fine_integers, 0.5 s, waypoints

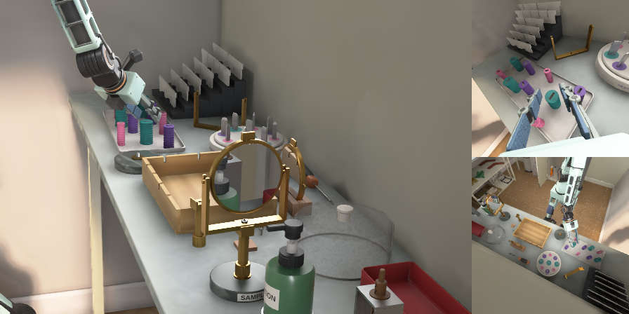R 490 333 86, 49 60 -64, 77 -63 0, 45. Base. Camera 190 -1550 678, 26 90 -35, 96 -26 3
48995,33282,8562,-23080,-10942,-10852,4504,0,0,0

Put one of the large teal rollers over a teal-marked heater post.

48995,33282,6362,-23138,-10984,-10720,4504,5,1,-3
